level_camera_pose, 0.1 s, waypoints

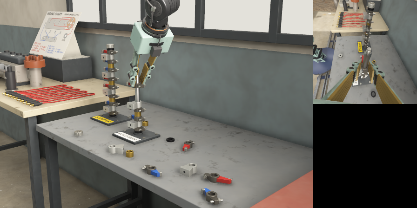R -71 279 1419, -27 81 52, 89 0 46, 28. Camera 1227, 0 26 97, 100 1 0
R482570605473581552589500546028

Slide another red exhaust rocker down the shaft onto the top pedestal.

R482579605474582551589500545018
